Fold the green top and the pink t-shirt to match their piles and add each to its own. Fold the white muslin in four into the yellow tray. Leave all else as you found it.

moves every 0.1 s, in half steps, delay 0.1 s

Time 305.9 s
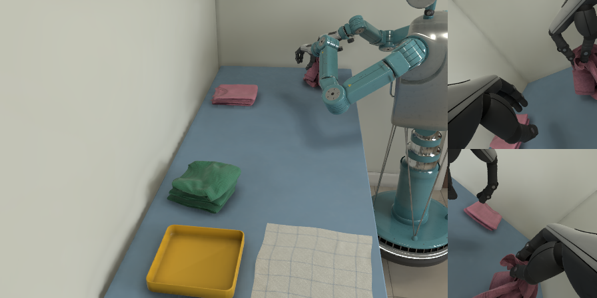C531 R609696782471595511411469534001t515534625i522550626m504550627e699691807 L583694748484593535550538422037t515479624i521427625m504427625e599695649

R516458505506502515500
R521450506507502516500
R523442506509502520500
R526436506510504523500
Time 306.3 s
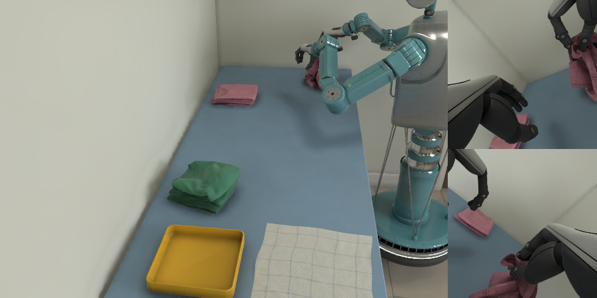C531 R612686784459590517417456533001t515534625i522550626m504550627e701690809 L583694748484593535550538422037t515479624i521427625m504427625e599695649

R529434503510504523500e513486516
R527436501510502523500e512484517
R527436501510502523500e512486514
R526436500510500523500e508488512
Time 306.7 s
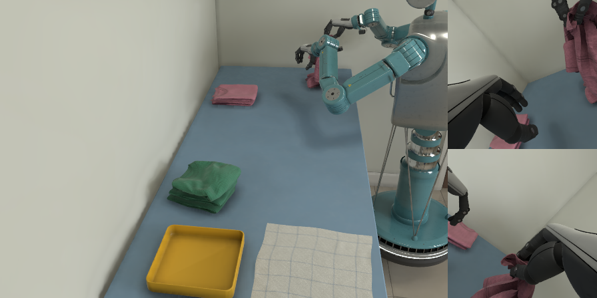C531 R617674784447581523425442531001t515534625i522550626m504550627e704687812 L583694748484593535550538422037t515479624i521427625m504427625e599695649

R527434499510500523500e508486512
R528436497509500520500e507486511
R527440499509500520500e507484508
R522448498508500519500e507486508
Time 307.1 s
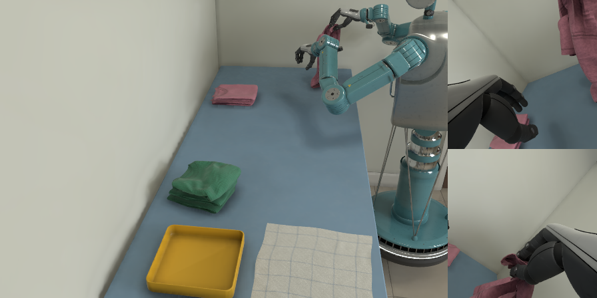C531 R623658784433569529437427527001t515534625i522550626m504550627e706684814 L583694748484592535550538422037t515479624i521427625m504427625e599695649

R518458497506500515500
R514466498506500512500
R508482499
R503494500
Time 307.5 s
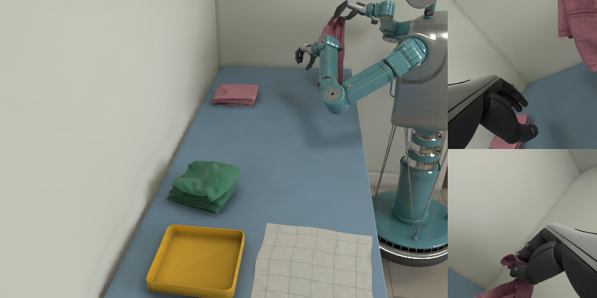C531 R626651784428562531443421524001t515534625i522550626m504550627e706682815 L583694748484593535550538422037t515479624i521427625m504427625e599695649

hold
hold
hold
R500498500
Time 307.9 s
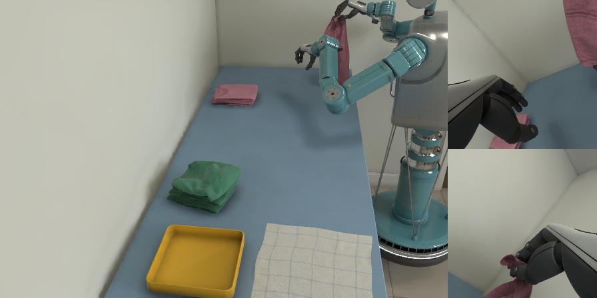C531 R626651784428562531443421524001t515534625i522550626m504550627e706682815 L583694748484593535550538422037t515479624i521427625m504427625e599695649

R500494500e495508491 L500502500
R501488498e494510485 Le507494495
R501484498e497506482 Le508490493
R501478498e498498483 Le512486492
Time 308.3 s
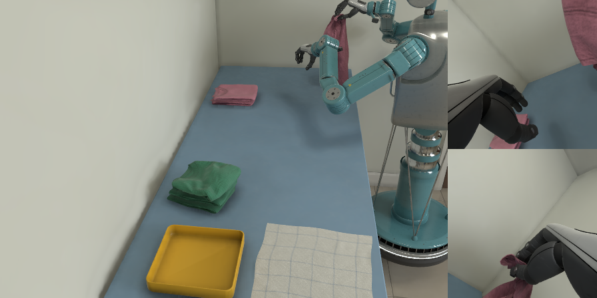C531 R626649784427562531443421524001t515534625i522550626m504550627e705683813 L583694748484593534550538422037t515479624i521427625m504427625e600693648

R500474500e501494483 Le513484490
R500470500e501488483 L500502500e516482490
R500468500e504484483 Le516478490
R500464500e504478483 Le519476489
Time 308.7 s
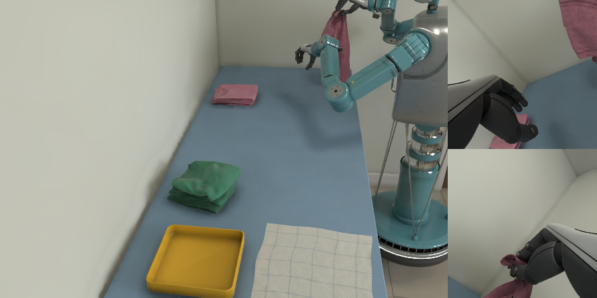C531 R626643784428562531443421524001t515534625i522550626m504550627e705681809 L583694748484593535550538422037t515479624i521427625m504427625e603689646

R500460500502500501500e505474481 L500502500e520474488
R501458498e505472481 Le520472488
R501456498e504470483 Le519470489
R500456500e501468483 Le520472491
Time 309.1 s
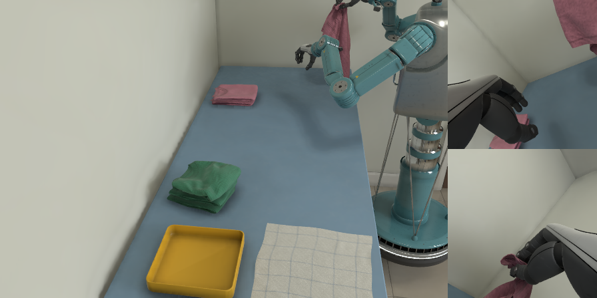C531 R626633784427561531444421524001t515534625i522550626m504550627e706675805 L583694749484593535550538422037t515479624i521427625m504427625e607683644

R499456502e501468483 Le519472492
R499454502e499468482 Le519470492
R500454500e501466483 Le519470492
R501456498e501466483 Le518470494
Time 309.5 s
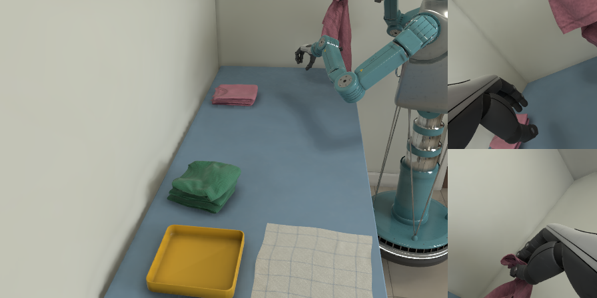C531 R626623784427561531444421524001t515534625i522550626m504550627e706668802 L583695749484593535550538422037t515479624i521427625m504427625e611677642

R500458500e501468483 Le517470495
R499460502e503468484 L500498500e518470497
R499464502e505470484 Le518470497
R500468500e507472482 Le517468498
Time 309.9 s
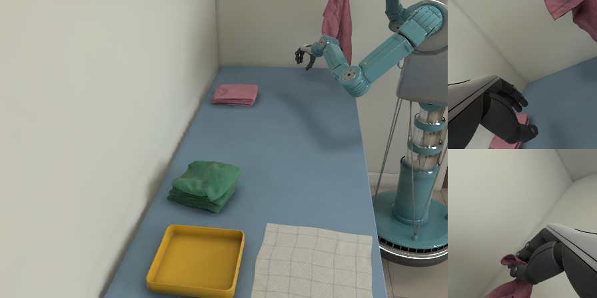C531 R626616784427561531444421524001t515534625i522550626m504550627e706661798 L583694749484593535550538422037t515479624i521427625m504427625e614671642

R500470500e504476485 Le514472498
R500474500e501480486 Le511478499
R500480500e497486487 L500500500e508484499
R500484500e496490486 Le506486499
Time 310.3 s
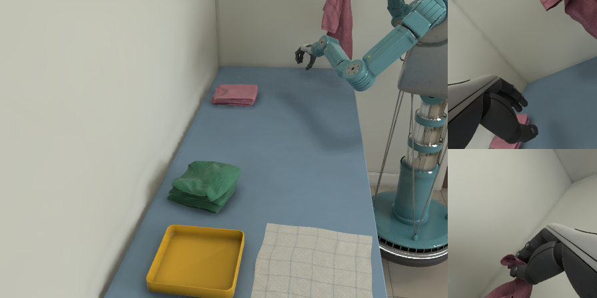C531 R626610784427561531444421524001t515534625i522550626m504550627e707657795 L583694749484593535550538422037t515479624i521427625m504427625e617666642

R500488500500500500500e496496486
R500492500e494500488
Re496502492
hold
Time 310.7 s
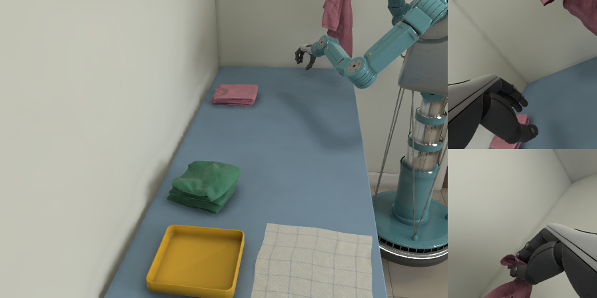C531 R626608784427561531443421524001t515534625i522550626m504550627e706657793 L583694749484593535550538422037t515479624i521427625m504427625e617665642

R500498500
R500498500
hold
L500498500
hold
B500501501
B499507506
B496518516
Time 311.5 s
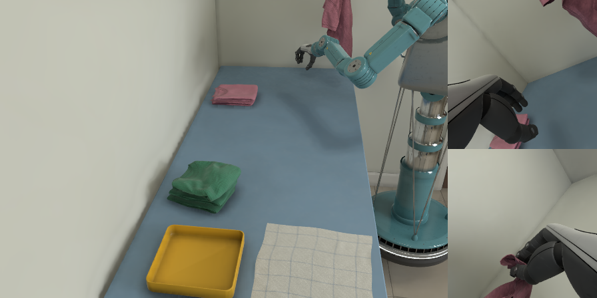C531 R626608784427561531443421524001t515534625i522550626m504550627e705657792 L583694748484593534550538422037t515479624i521427625m504427625e617665640

B493530527
B491540537
B489549545
B486556551
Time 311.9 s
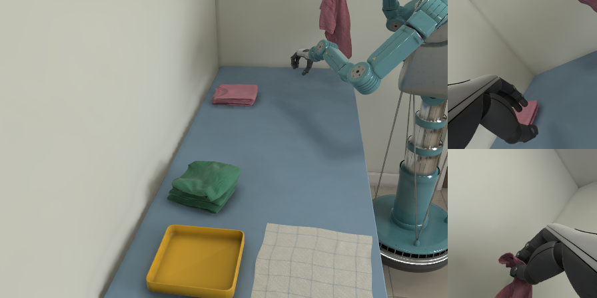C531 R612608762425561524442421518001t515534625i522550626m504550627e688657775 L573694723481593533557538427037t515479624i521427625m504427625e616664615

B485560556
R502498494500500500500 B484562558
B484563558
B485560556
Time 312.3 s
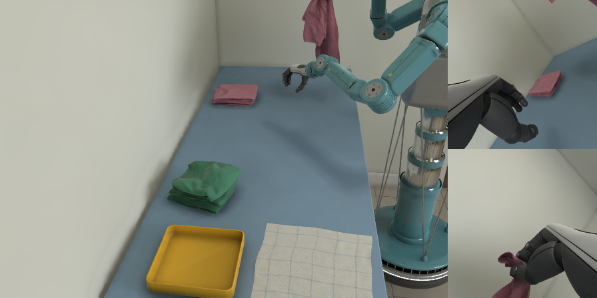C531 R589608712422561509439421507001t515534625i522550626m504550627e664657743 L559694666475593529570538439037t515479624i521427625m504427625e621664573

B487555551
B488549545
B490540537
B493530528
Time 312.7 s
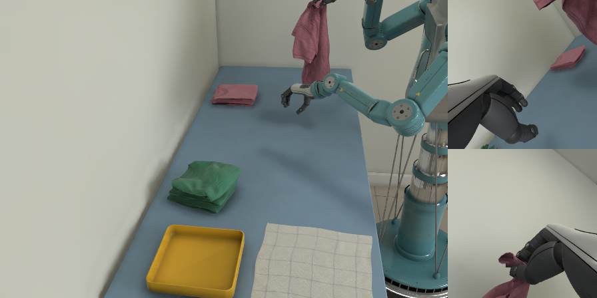C531 R580608673421562498439421498001t516534625i522550626m504550627e649657715 L555694623472592525578538450037t515479624i521427625m504427625e631664540

B496519518
R499500507
hold
hold
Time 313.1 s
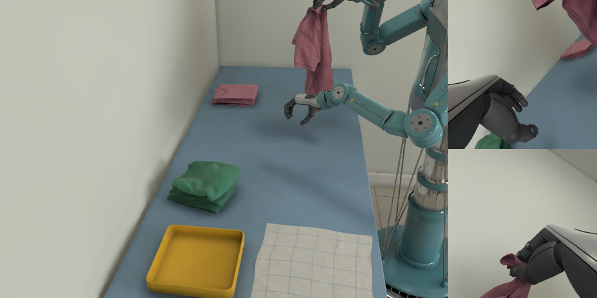C531 R578608664421561496439421497001t516534625i522550626m504550627e646657708 L556694614471592524579538452037t515479624i521427625m504427625e633664533

hold
hold
hold
hold
